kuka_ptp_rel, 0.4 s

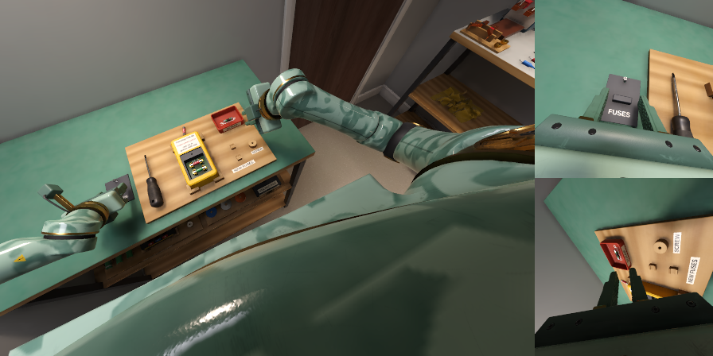R joints 35 39 -43 125 56 -91 -9, 494 -141 123, 60 28 -75, -78 4 -62, 20. L joints 84 62 -124 119 14 -66 -52, 487 312 37, 76 4 -64, 6 -100 0, 52. Torso joints 325. Camera 125 -26 537, 37 -18 -91, -44 -90 0

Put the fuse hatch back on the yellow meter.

L: PTP_REL {A1 -1.73, A2 -1.80, A3 0.31, A4 -3.21, A5 -1.59, A6 1.36, A7 1.17}
L: GRIP(11.8)
